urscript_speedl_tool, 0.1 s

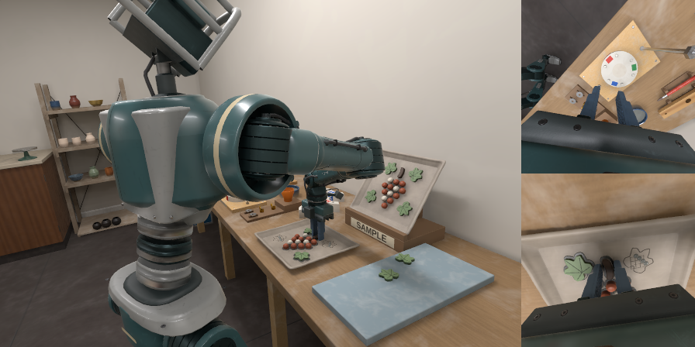R 157 511 967, -1 100 0, 52 0 -85, 22. L -160 306 1369, 1 100 0, 53 -1 85, 30. Base. Camera 528, -2 27 96, 100 8 0

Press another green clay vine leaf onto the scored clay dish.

speedl(in_tool([-0.006, 0.007, -0.007, 0.00, 0.00, 0.00]), a=5) # right
rq_move(184) # right
speedl(in_tool([0.000, 0.000, 0.000, 0.00, 0.00, 0.00]), a=5) # left
rq_move(186) # left
set_base([0.000, 0.000, 0.00])
